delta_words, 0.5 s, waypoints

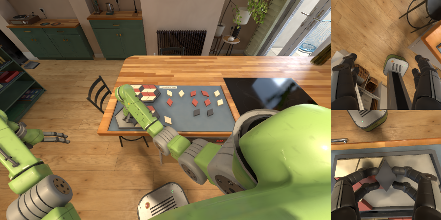R -197 677 427, 0 100 0, -100 0 3, 25, tips 18 -21 131, 18 20 131, -18 22 131, -18 -22 131. L -543 561 197, 0 100 0, 75 0 67, 126, tips 18 74 147, 18 -74 147, -18 -74 147, -18 74 147. Base. Head -25 53. Camera 713, 0 80 61, 100 0 0

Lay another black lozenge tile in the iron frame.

R right 2 down 4 tipaway 0 close 15t500501499i500497498m500497498r500504498 L right 0 tipaway 0 B500500500
